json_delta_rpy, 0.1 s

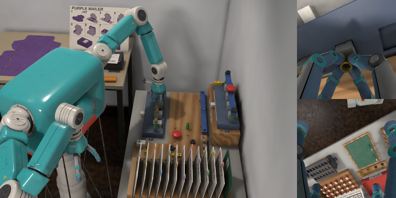R 282 -248 401, 0 1 -100, 79 62 0, 126, tips 0 -73 123, 72 0 123, 0 72 123, -72 0 123. L 207 567 71, 0 0 -100, -71 71 0, 12, tips 0 12 122, 13 0 122, 0 -12 122, -12 0 122. Base. Camera 896 -935 1388, -35 70 -62, 89 45 1

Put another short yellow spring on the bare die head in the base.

{"left": {"grip": 0.00, "thumb": {"thumb_x": 0.0, "thumb_y": 3.5, "thumb_z": 1.9}, "index": {"index_x": 5.0, "index_y": -1.0, "index_z": 3.0}, "middle": {"middle_x": 0.0, "middle_y": -4.5, "middle_z": 3.0}, "ring": {"ring_x": -5.0, "ring_y": -1.0, "ring_z": 3.0}}}
